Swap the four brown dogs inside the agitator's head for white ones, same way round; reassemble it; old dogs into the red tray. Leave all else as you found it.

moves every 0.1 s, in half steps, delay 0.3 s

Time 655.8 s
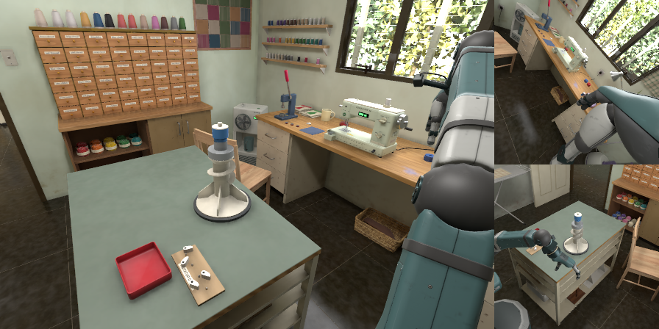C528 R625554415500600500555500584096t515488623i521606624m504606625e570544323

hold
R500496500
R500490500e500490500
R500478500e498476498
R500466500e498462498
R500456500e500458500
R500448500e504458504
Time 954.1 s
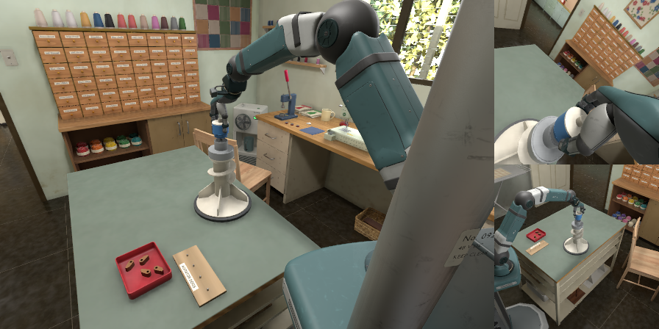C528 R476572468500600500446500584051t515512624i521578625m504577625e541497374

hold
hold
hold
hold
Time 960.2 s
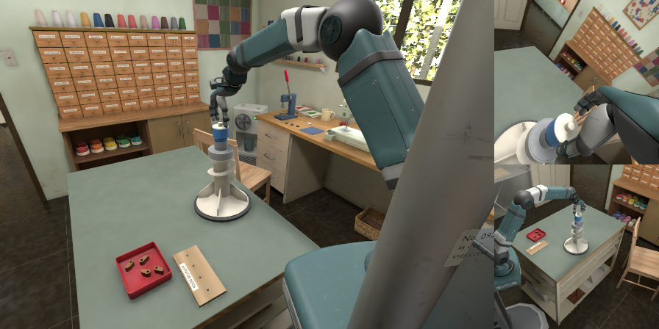C528 R477565468500600500446500584067t515506625i521588625m504588625e542495372

R502540501
R501538498
R501530498
R498516499
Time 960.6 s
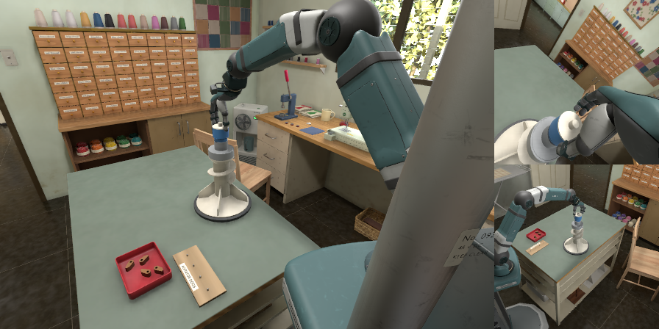C528 R477570468500600500446500584067t515506625i521588625m504588625e541496373

hold
hold
hold
Rt500504500i500495500m500495500
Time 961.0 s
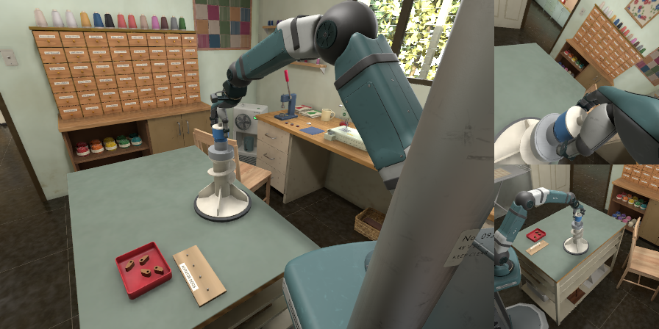C528 R476574468500600500446500584067t515506625i521588625m504588625e541497374

hold
Ri500495500m500495500
Rt500503500i500495500m500495500
Rt500504500i500495500m500495500
Ri500495500m500495500
R502500501t500504500i500501500m499500500
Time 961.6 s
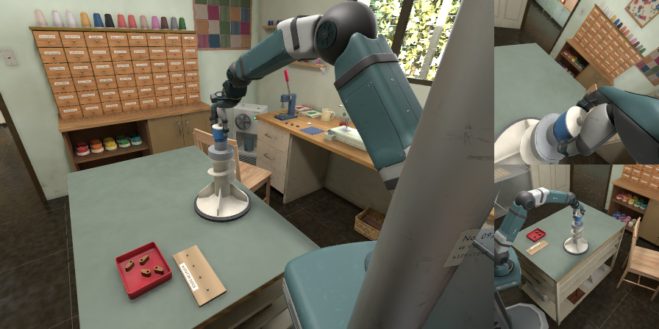C528 R476574468500600500446500584058t515509625i521582625m504582625e541497374

Rt500503500i500498500m500499500
Rt500507499i500495499m500498499
Rm500497499
Rt500508499i500493499m500495499
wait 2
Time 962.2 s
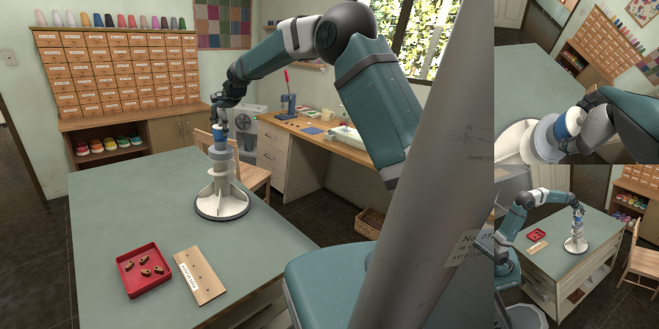C528 R476574468500600500446500584052t516512624i522579625m504579625e541497374

R503496499
hold
R503494499
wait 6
R500498500500500500500
R500500500
hold
hold
Rt500504500i499497500m500498500
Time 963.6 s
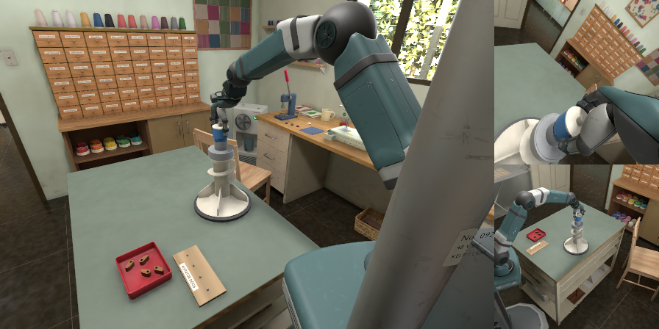C528 R476574468500600500446500584054t516511624i521580625m504580626e541497374

Rt500501500i500501500m500500501
Rt500498500i500502500m500502500
R501500498t500496500i500504500m500504500
Rt500490500i500511500m500512499
Rt500489500i500512500m500513500
Rt500493500i500508500m500509500
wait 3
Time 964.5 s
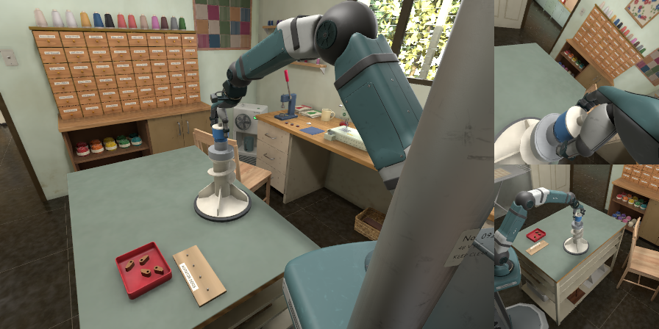C528 R476574468500600500446500584075t515502624i522592625m504592626e541497374

R500494500
R500482500
R500464500
R500444500
R500428500
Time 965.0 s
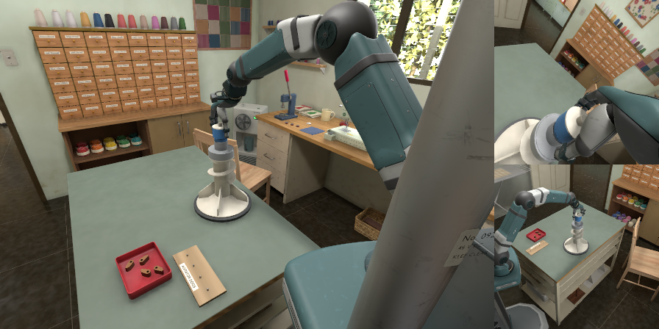C528 R476573468500600500446500584078t515500624i522593625m504593626e541497374

R502416501
R502424501
R502448501
R500472500
